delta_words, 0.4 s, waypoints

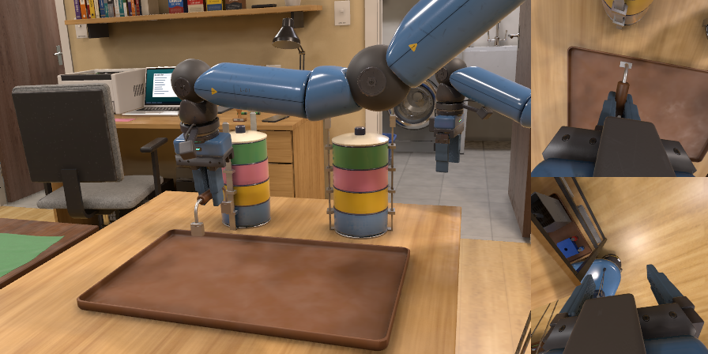R 439 367 1380, 0 100 0, 54 0 84, 94. L -118 314 1016, 5 99 16, 94 1 -35, 17. Base. Camera 436, -1 27 96, 100 5 0

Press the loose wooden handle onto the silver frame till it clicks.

R right 0 L left 57 up 118 away 29 tipaway 1 cw 5 tipleft 1 close 17 B500500500
